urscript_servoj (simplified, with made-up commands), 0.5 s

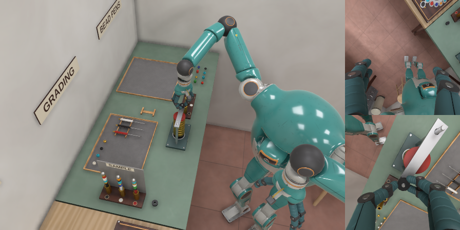R joints 70 132 -57 129 116 -73 31, 293 -443 188, 0 0 -100, 98 -20 0, 16, tips 0 -17 144, 12 16 146, -12 16 146. L joints 142 72 -80 87 -56 115 -36, 430 218 445, 0 0 -100, 0 -100 0, 126, tips 0 75 145, 12 -74 147, -12 -74 147. Torso joints 436. Base. Camera 878 341 1222, -37 -55 -75, -84 54 2
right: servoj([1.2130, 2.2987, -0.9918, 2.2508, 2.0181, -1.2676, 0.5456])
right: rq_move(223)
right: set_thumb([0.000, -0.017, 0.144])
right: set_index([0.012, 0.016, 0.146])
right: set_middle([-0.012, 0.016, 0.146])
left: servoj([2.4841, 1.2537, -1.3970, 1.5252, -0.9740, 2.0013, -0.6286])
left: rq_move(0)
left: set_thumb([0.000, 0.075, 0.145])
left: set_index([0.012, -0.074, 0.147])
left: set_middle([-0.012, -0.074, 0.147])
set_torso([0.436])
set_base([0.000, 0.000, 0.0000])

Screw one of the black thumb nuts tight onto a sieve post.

right: servoj([1.0762, 2.3343, -0.8897, 2.2470, 2.0572, -1.2108, 1.6198])
right: rq_move(254)
right: set_thumb([0.000, 0.013, 0.127])
right: set_index([0.012, -0.008, 0.135])
right: set_middle([-0.012, -0.008, 0.134])
left: servoj([2.4859, 1.2534, -1.3965, 1.5245, -0.9738, 2.0024, -0.6279])
set_base([0.000, 0.000, -0.0001])
